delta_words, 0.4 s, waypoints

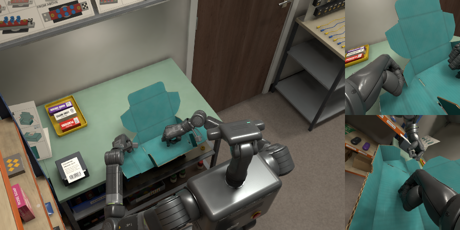R 3 1486 986, -25 97 -5, -95 -26 -19, 0, tips 21 44 80, 18 45 124, 6 44 74, -10 40 66, -22 39 59. L -177 1453 961, 40 85 33, 36 19 -91, 0, tips 21 -44 80, 17 -46 124, 6 -44 75, -10 -40 66, -22 -39 60. Base. Camera 2360, 1 78 62, 100 -2 0

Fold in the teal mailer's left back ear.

R right 3 down 12 near 1 tipright 1t500501500i499505502m499499500r500500500l500500500 L right 66 up 7 away 17 tipaway 7 tipleft 2t501500500i500499501m500501500r500500500l500500500 B500500500
